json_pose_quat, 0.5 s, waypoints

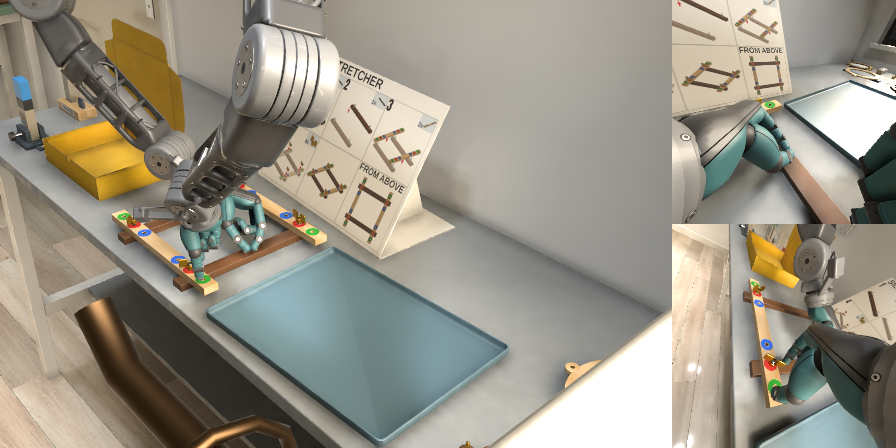R -72 -137 852, 1 0 -100, 44 90 0, 24, tips 15 21 124, 15 77 126, 7 43 74, -10 40 66. L 43 -89 824, -11 -62 -78, -98 18 -1, 0, tips 19 -40 122, 17 -54 122, 7 -43 73, -10 -41 65. Base. Camera -464 -1223 1599, 45 74 -51, 85 -52 0
{"right": {"position": [-0.072, -0.137, 0.852], "rotation": [0.004, 0.226, 0.974, 0.000], "gripper": 0.024, "thumb": [0.015, 0.021, 0.124], "index": [0.015, 0.077, 0.126], "middle": [0.007, 0.043, 0.074], "ring": [-0.010, 0.040, 0.066]}, "left": {"position": [0.043, -0.089, 0.824], "rotation": [0.256, 0.601, -0.725, 0.217], "gripper": 0.000, "thumb": [0.019, -0.040, 0.122], "index": [0.017, -0.054, 0.122], "middle": [0.007, -0.043, 0.073], "ring": [-0.010, -0.041, 0.065]}, "base": [0.000, 0.000, 0.000]}

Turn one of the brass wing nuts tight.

{"right": {"position": [-0.103, -0.143, 0.852], "rotation": [0.000, 0.226, 0.974, 0.001], "gripper": 0.022, "thumb": [0.015, 0.020, 0.124], "index": [0.014, 0.071, 0.125], "ring": [-0.010, 0.041, 0.066]}, "left": {"position": [0.038, -0.086, 0.813], "rotation": [0.255, 0.603, -0.727, 0.207], "gripper": 0.007, "thumb": [0.015, -0.031, 0.124], "index": [0.015, -0.062, 0.125]}}
